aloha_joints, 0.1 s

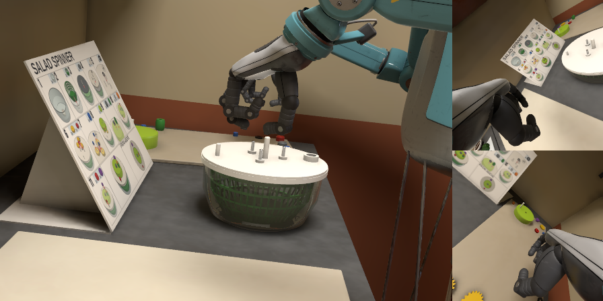R joints -38 24 62 118 47 -73 2, 171 -595 126, -5 1 -100, 82 -57 -5, 19, tips 16 23 107, 17 70 107, 6 44 74. L joints 79 22 -79 71 82 -55 -9, 571 46 222, 0 0 -100, -57 82 0, 10, tips 18 -29 107, 18 -65 108, 7 -44 74. Torso joints 473. Base. Camera 985 735 402, -46 -85 -25, -89 45 11
[1.379, 0.387, -1.379, 1.243, 1.436, -0.960, -0.161, 0.10, 0.018, -0.029, 0.107, 0.018, -0.065, 0.108, 0.007, -0.044, 0.074, -0.671, 0.413, 1.074, 2.063, 0.812, -1.272, 0.028, 0.19, 0.016, 0.023, 0.107, 0.017, 0.070, 0.107, 0.006, 0.044, 0.074, 0.473, 0.000, 0.000, 0.000]

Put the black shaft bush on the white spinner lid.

[1.379, 0.387, -1.379, 1.243, 1.436, -0.960, -0.161, 0.10, 0.018, -0.030, 0.107, 0.018, -0.065, 0.108, 0.007, -0.044, 0.074, -0.661, 0.411, 1.132, 1.922, 0.795, -1.206, 0.010, 0.19, 0.016, 0.023, 0.107, 0.017, 0.071, 0.107, 0.006, 0.044, 0.074, 0.473, 0.000, 0.000, 0.000]
